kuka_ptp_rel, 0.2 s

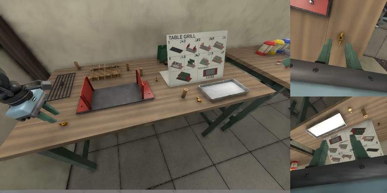R joints 150 76 -75 118 98 -103 43, 439 -384 313, 47 1 -88, -1 100 1, 50. L joints 127 80 -94 116 -83 84 -38, 436 386 67, 5 -15 -99, -96 -28 -1, 30. Torso joints 344. Base. Head 0 47. Camera 214 0 425, 69 0 -73, 0 -100 0

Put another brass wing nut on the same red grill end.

R: PTP_REL {A1 0.03, A2 0.04, A3 0.03, A4 0.06, A5 0.04, A6 -0.03, A7 0.02}
L: PTP_REL {A1 -0.09, A2 1.22, A3 0.20, A4 1.19, A5 -0.01, A6 -0.17, A7 0.65}
